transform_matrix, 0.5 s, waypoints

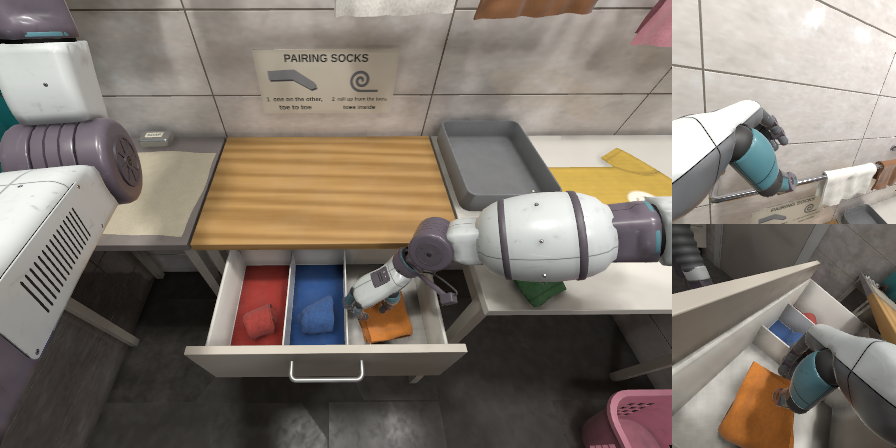R 491 -91 700, 1 -7 -100, -17 98 -7, 29, tips 22 35 153, 30 81 155, 5 89 156. L 845 183 1445, 23 -71 -67, -95 0 -32, 52, tips 21 -22 153, 30 -94 155, 6 -95 154. Base. Head 0 52. Camera 205 0 1404, 62 0 -79, 0 -100 0
right matrix: -0.985 -0.170 0.009 0.491 -0.170 0.983 -0.071 -0.091 0.003 -0.071 -0.997 0.700; gripper: 0.029; thumb: 0.022 0.035 0.153; index: 0.030 0.081 0.155; middle: 0.005 0.089 0.156
left matrix: -0.222 -0.948 0.228 0.845 -0.707 -0.005 -0.707 0.183 0.671 -0.318 -0.669 1.445; gripper: 0.052; thumb: 0.021 -0.022 0.153; index: 0.030 -0.094 0.155; middle: 0.006 -0.095 0.154
base: 0.000 0.000 0.000
head: 0.000 0.906

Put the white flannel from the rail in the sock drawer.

right matrix: -0.985 -0.173 0.008 0.490 -0.173 0.981 -0.086 -0.084 0.007 -0.086 -0.996 0.719; gripper: 0.026; thumb: 0.022 0.034 0.153; index: 0.030 0.081 0.154; middle: 0.005 0.082 0.155
left matrix: -0.221 -0.948 0.228 0.845 -0.707 -0.005 -0.707 0.182 0.671 -0.318 -0.670 1.445
base: 0.000 0.000 -0.001
